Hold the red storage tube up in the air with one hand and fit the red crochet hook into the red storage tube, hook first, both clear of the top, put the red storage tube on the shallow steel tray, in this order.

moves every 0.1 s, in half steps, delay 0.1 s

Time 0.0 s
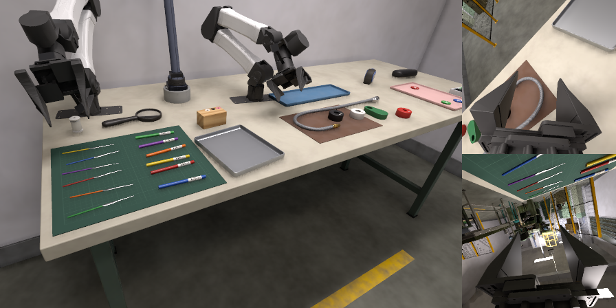C532 R418569391545537419589489544075 L555571458518558421421556524075

hold
R498500498504502499500 L493498495501506496500
R499500494509506495493 L482496485504514488493
R498500488519510493500 L466490470506530477500
R497500479528516488494 L449484453508546465494
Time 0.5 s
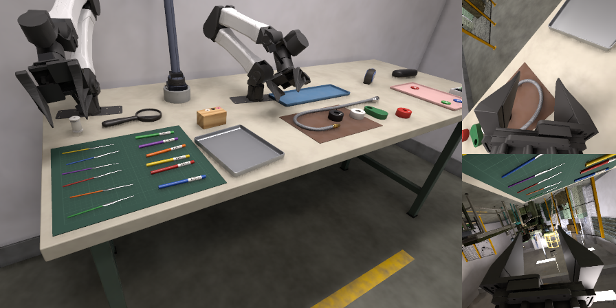C532 R418569390544540419590485542068 L553571456515559421426560530068

R499500478537520486500 L436484443509556457500
R498504477541524486493 L427486436509562453495
R498506475543526486500 L422490431510568449500
R502508476543528486494 L420492429506570448494
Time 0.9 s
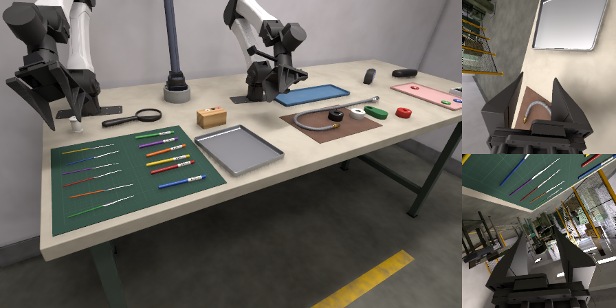C532 R418569386538556426592469523055 L539569444501562421463573557057

R504510476542528488500 L422498433504570450500
R502512476544528491494 L421508437504570452495
R504514476544528491500 L421506439502570452500
R504514476542530492493 L419506435500570451494
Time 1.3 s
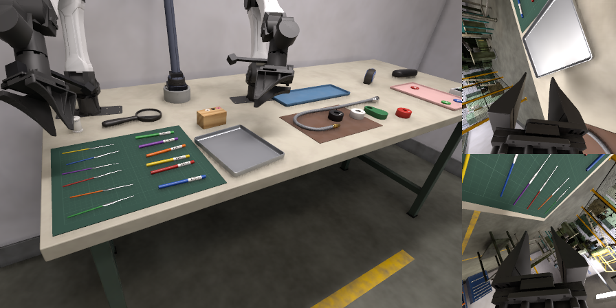C532 R418571381530573439591459494043 L524569431486566426520575564046

R503514478541532494500 L423506435497570453500
R501516478541534496494 L425512439497570455495
R500518476538534500500 L426514444495570457500
R500518476538534502497 L423516447493572456495
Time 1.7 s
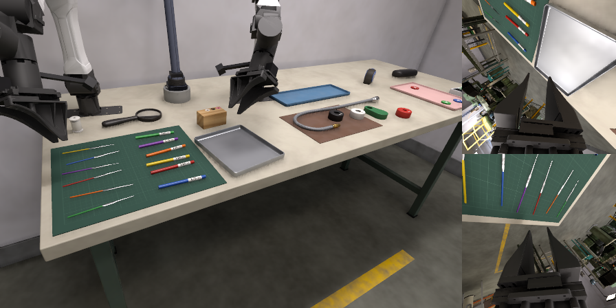C532 R419574376521587456584461463030 L508569418474571434568562539035

R500520476538534502500 L423518447490572458500
R502522474538534504500 L424520445490572460497
R504522476538534506500 L426522444488572460500
R503522478535534510500 L426522446486572461500
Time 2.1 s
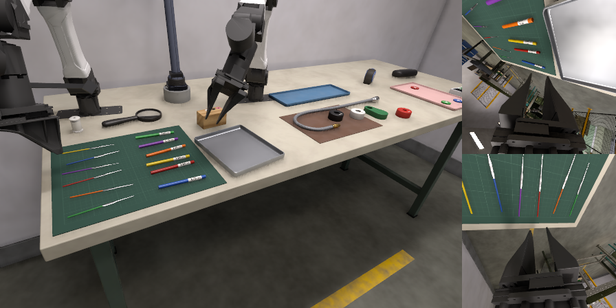C532 R419578371511597476573476436027 L493572406464575444592539493027

R503520482531530509500 L425522448486574463500
R502518484525526508500 L426524446484574463500
R500516488519520507500 L427524448483570467500
R499512492513512506500 L433524453484564471500
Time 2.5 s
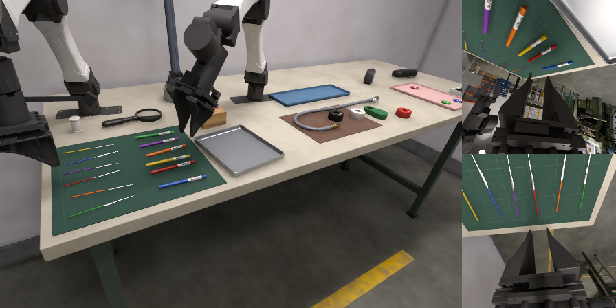C532 R419581367502600494559494419027 L479576394459578453583511445027

R501508496508506503500 L442524458488556474500
L451522466489548478500
L461520476493538483500
L474518486496526489500
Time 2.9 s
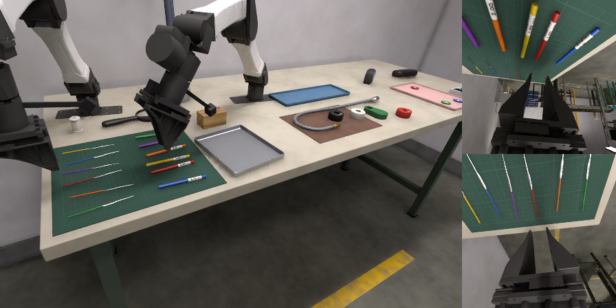C532 R419582367501600498555498417027 L468579386456581461558492419027

R502502500502500502500 L485516494499516494500
L492510499
L496506501
L498504502500502500500
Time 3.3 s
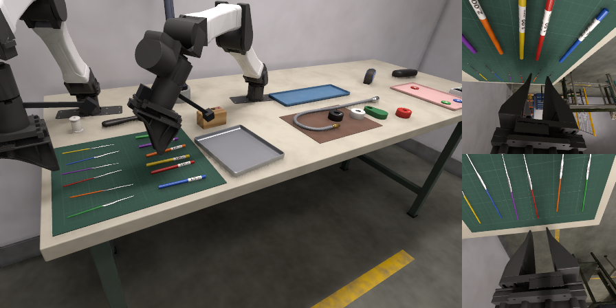C532 R419582367500600499555499417027 L466580384456582463550488414027

L497506504
hold
hold
hold
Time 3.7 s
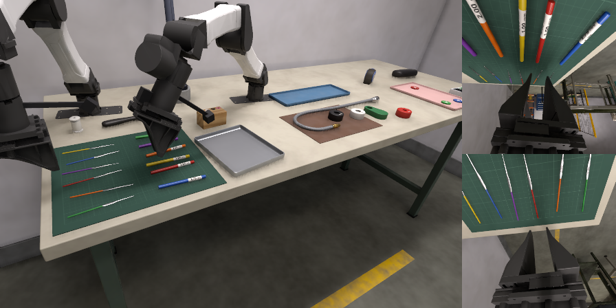C532 R419582366500600498556499417027 L466582384456582464549489414027

R502510502502500500497 L494504501500502500497
R501522504502500500494 L492516501
R507536507504500501500 L490534500502500502500
R509548509506502499500 L490550500504500503500
R509548507 L493554503504500503500
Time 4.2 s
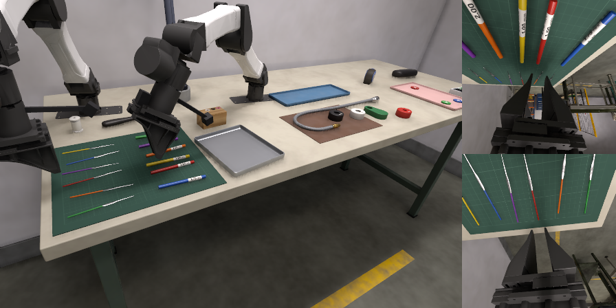C532 R420586367500600499555499417021 L465584384456582464549489414024

R509546506504500499500 L493552503504500503500
R505540505 L495550505
R503536505502500500497 L495538503502500500497
R503528505502500500497 L497530504
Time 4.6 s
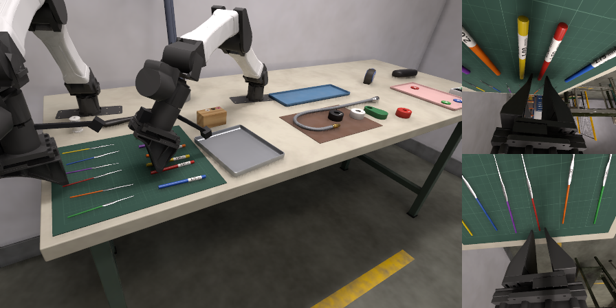C532 R421594368501600501555501417021 L464593384455582466550491414024

R502522500502502500482 L500534502500500500483
R502518500 L498536500
R499518504504500501500 L498538502
hold
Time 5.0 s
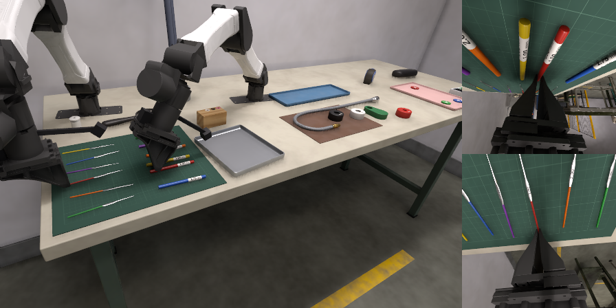C532 R421596367502600501554500416002 L464594384454582465550491414007

hold
R501520506 L500536500
hold
R497518506
R499512506 L500524500
R503502507502498500500 L500512500
R502482502498498500500 L498492502502500500500
R508458499494498497500 L500470500502498502500
R517434497484496487500 L498452512508496511500
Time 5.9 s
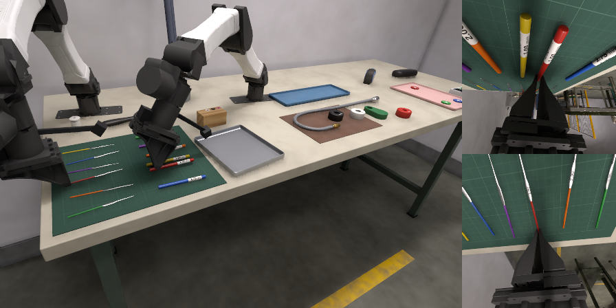C532 R422595368502600501555500417002 L464591384454581465551492414007

R527418494471492479500 L501436520519490523500
R542410501462486470500 L507424530529484535500
R552410506457484465500 L511414532536480544500
R555420511455480465500 L512414536539480549500
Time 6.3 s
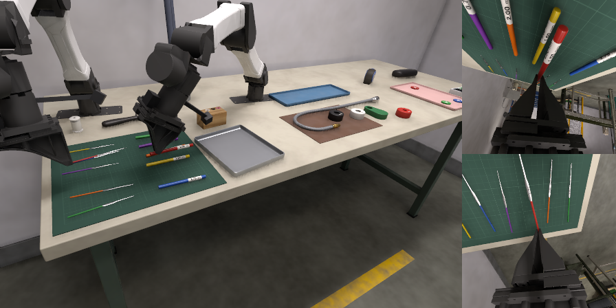C532 R428579367518596481558474423002 L465582389443578474557515419007

R555430513455478465500 L512420540541480551500
R553440510455476467500 L511432544543482549500
R551446508454476468500 L509446544545484546500
R545456507460478473500 L508460540542488541500
